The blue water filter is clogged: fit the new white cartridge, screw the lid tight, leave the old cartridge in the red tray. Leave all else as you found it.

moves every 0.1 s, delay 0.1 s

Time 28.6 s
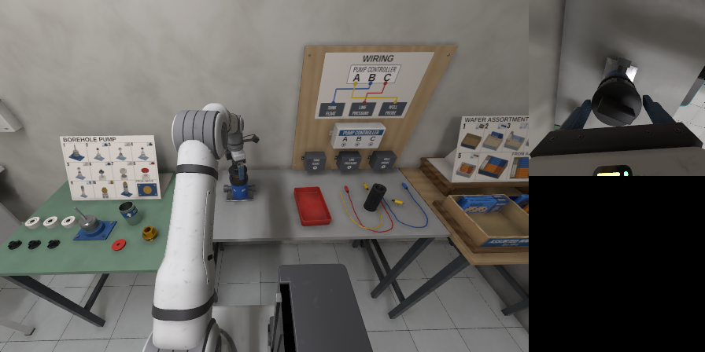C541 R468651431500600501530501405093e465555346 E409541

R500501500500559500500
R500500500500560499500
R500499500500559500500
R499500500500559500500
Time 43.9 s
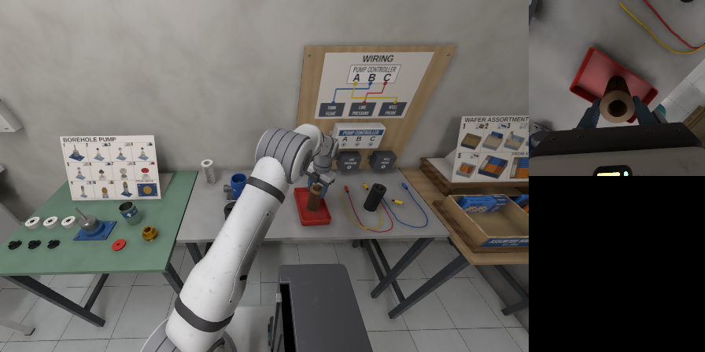C541 R552661408500600500567500426061e507561338 E409541

hold
hold
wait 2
R500493500
R499486500
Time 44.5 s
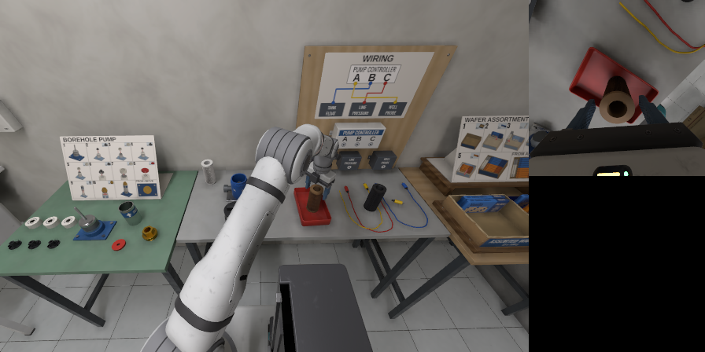C541 R552661408500600500567500426079e507562338 E409541

R496474501501498499503
R490467503502495499504
R476467509503492498500
R461474515503490497504
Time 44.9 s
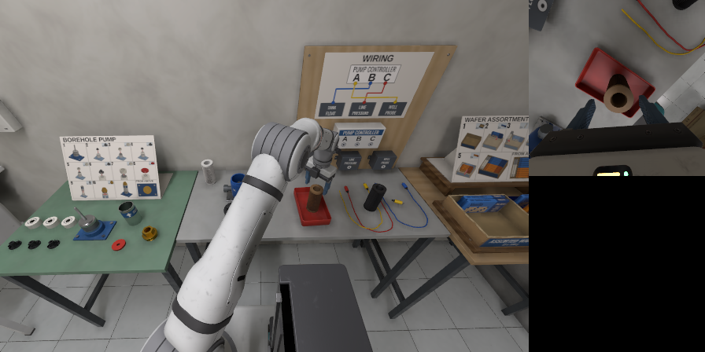C541 R551652409501600501570500428079e505557335 E409541

R449483520503489496500
R445489521503490497500
R444495521503491498500
R444499521503492498500
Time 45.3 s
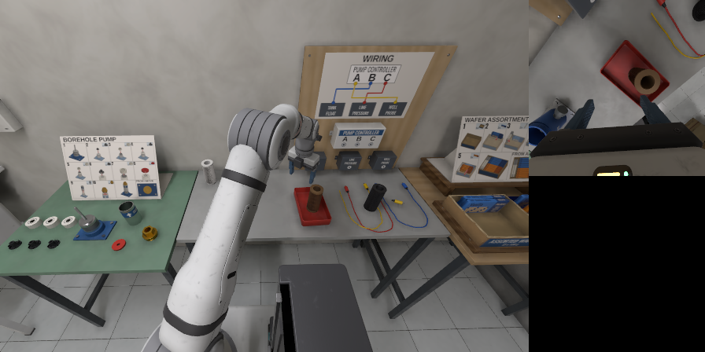C541 R533644416505600506579500438083e494550334 E409541

R444501521503492498503
R444501521504492498500
R444502520504491498500
R444503521504490498500
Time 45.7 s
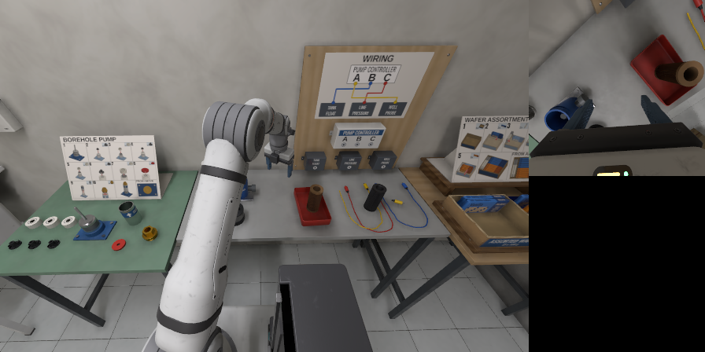C541 R511644424507599511585500448086e483547336 E409541

R443503521504489498500
R443503521505489499500
R444502521505490499503
R444502521505490499500
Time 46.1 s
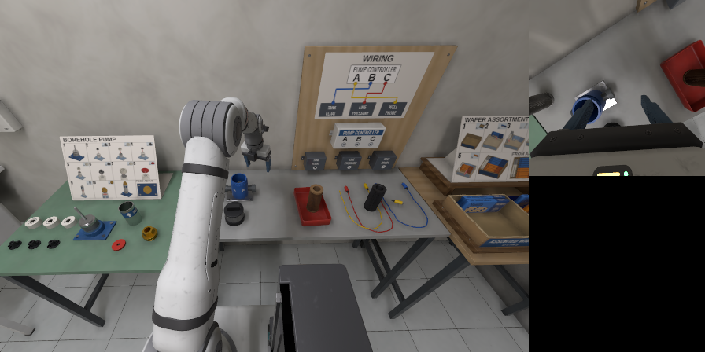C541 R488645432508598518592500461086e472547339 E409541

R444503522504490499500
R443503522504490499500
R444502521505491499500
R444502521505491499503
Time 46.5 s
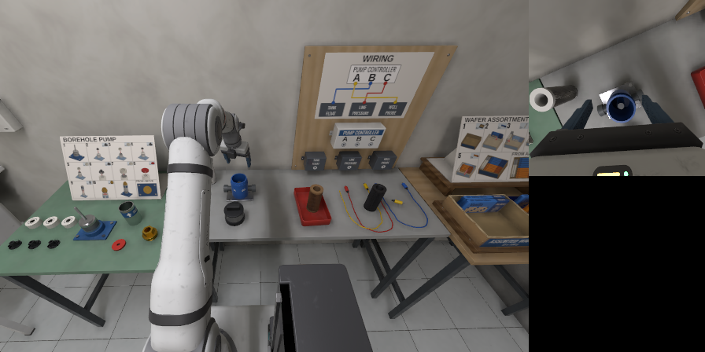C541 R465646441507597525596500474089e462551342 E409541

R444502521504491499500
R444503521504492500500
R447503520504493500500
R453502517503494500500
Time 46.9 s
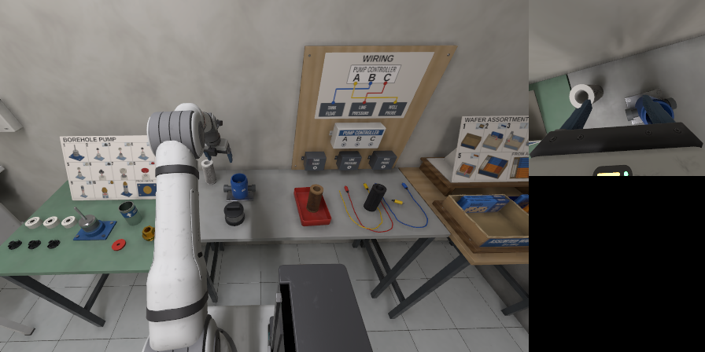C541 R443647449505595531599500485092e452556346 E409541

R465501513502496500500
R478501509501497500500
R490500504
R497500501
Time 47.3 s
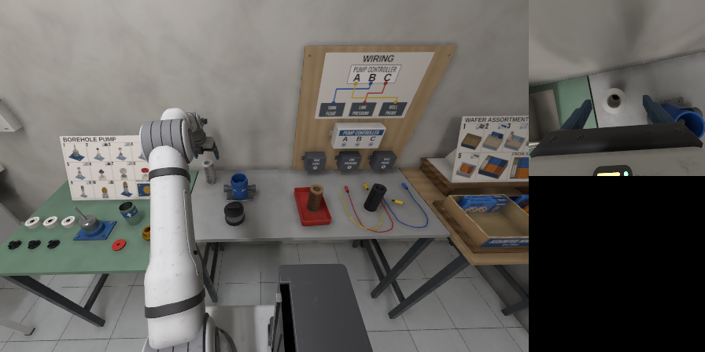C541 R428648455503594534600499491092e445562349 E409541

hold
hold
hold
R500506500
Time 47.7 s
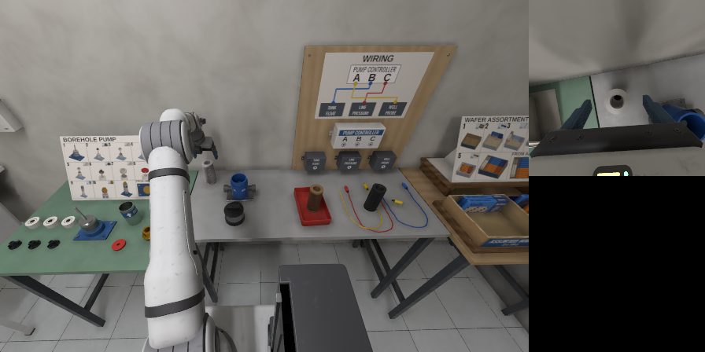C541 R427648455503594534600500492092e444563350 E409541

R500513500500500500489
R500524500
R500529501501500500482
R500528500
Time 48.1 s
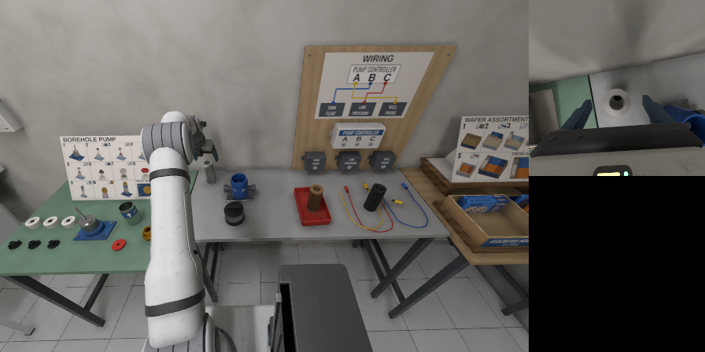C541 R427653455503594534600500492087e444564351 E409541

R500520500
R500509500
R500503500
hold
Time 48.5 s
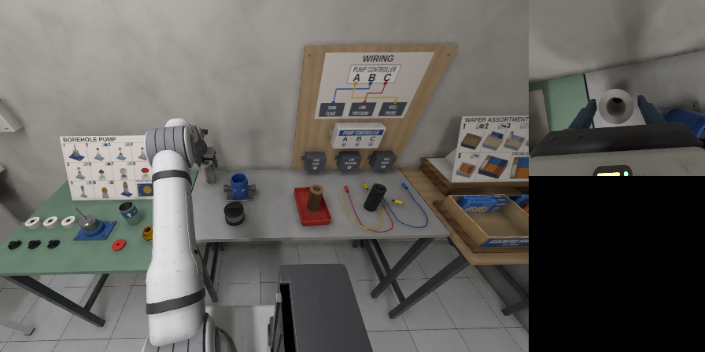C541 R427661455503594535600500492074e444568353 E409541

R500500500500500500460
R500500500500500500460
R500500500500500500460
R500500500500500500460
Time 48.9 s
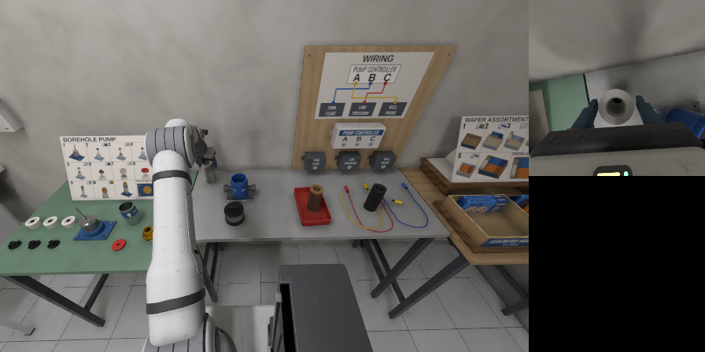C541 R427661456503594535600500492064e444568353 E409541

R500500500500500500460
R500500500500500500490
R500500500500500500490
R500500500500500500490
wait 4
R500495500
R500487500500501501500
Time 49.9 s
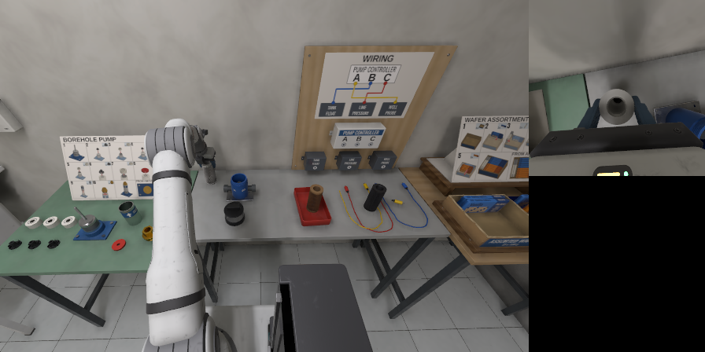C541 R427661456503594535600500492054e444568353 E409541

R501474499500502501500
R504463497500503500500
R510455494500504500500
R517453490499505500500
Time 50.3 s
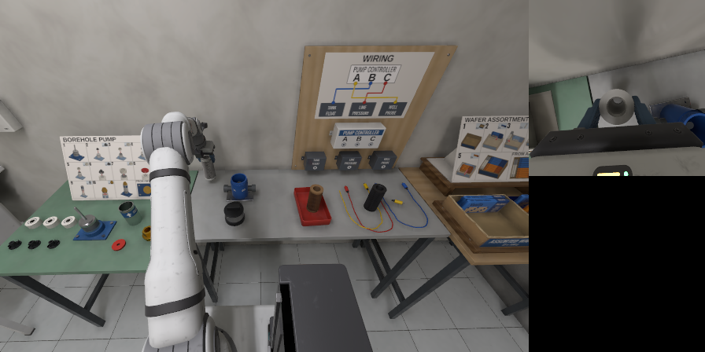C541 R428651455504594535599500489054e444564350 E409541

R527458485499506500500
R535465481500507500500
R542476477500506500500
R545482475500505500500
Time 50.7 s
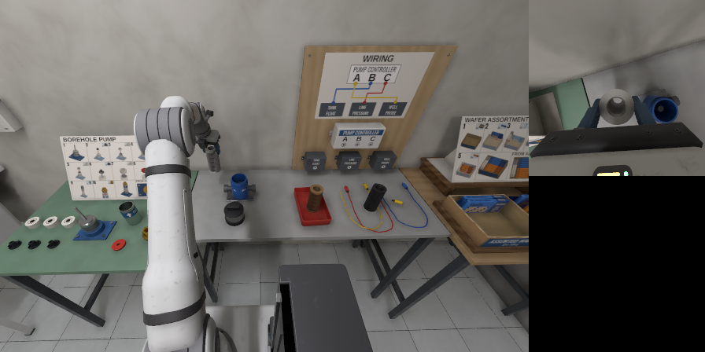C541 R440635449506594534598501481054e449552343 E409541

R547489473499505499500
R546492473500504499500
R543495475500504500500
R538497479500504500500
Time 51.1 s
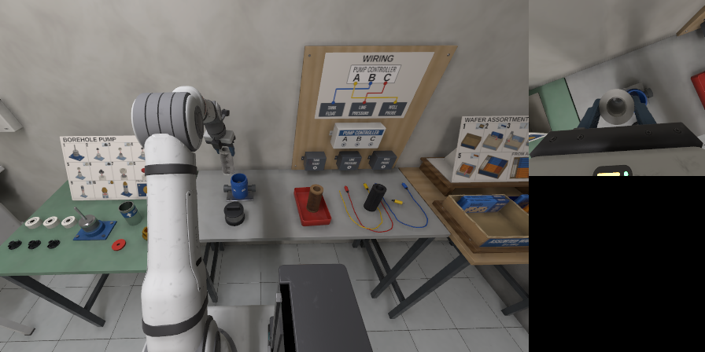C541 R458631438509594534597500475054e457542333 E409541

R527501485
R516503491499502499500
R506503496
R502501499500501500500
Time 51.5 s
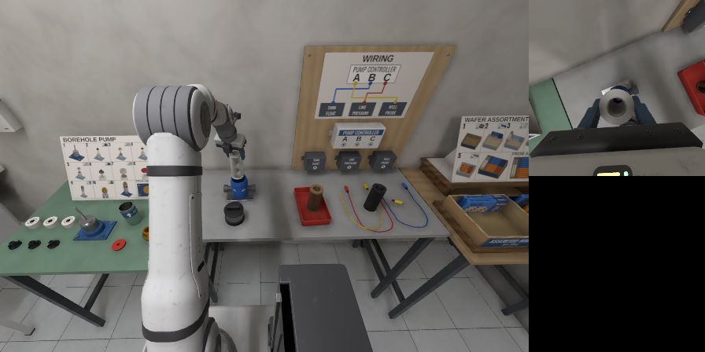C541 R468631433510594533596500471054e462538329 E409541

hold
hold
R500504500
R500510500
